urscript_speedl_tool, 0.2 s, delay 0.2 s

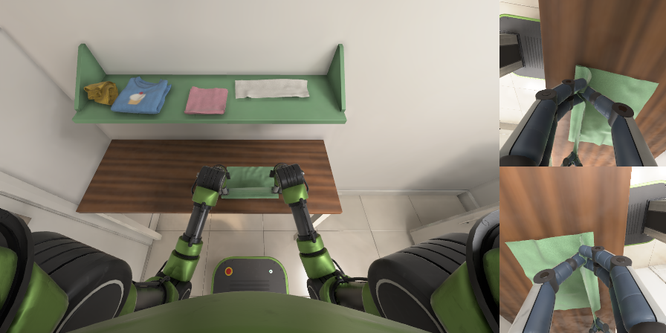R 116 754 351, -7 100 -2, -6 -3 -100, 0, tips 0 -4 146, 12 3 146, -12 6 148. L -110 754 343, 7 100 -2, -5 3 100, 0, tips 0 5 146, 12 -3 147, -12 -3 146. Base. Camera 1617, 0 85 52, 100 0 0

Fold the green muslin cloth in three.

speedl(in_tool([0.001, 0.061, -0.002, 0.45, -0.02, 0.02]), a=5) # right
rq_move(255) # right
set_thumb([0.000, 0.000, 0.000]) # right
set_index([0.000, 0.000, 0.000]) # right
set_middle([0.000, 0.000, 0.000]) # right
speedl(in_tool([0.005, -0.061, 0.000, -0.51, -0.02, -0.01]), a=5) # left
rq_move(255) # left
set_thumb([0.000, 0.000, 0.000]) # left
set_index([0.000, 0.000, 0.000]) # left
set_middle([0.000, 0.000, 0.000]) # left
set_base([0.000, 0.000, 0.00])
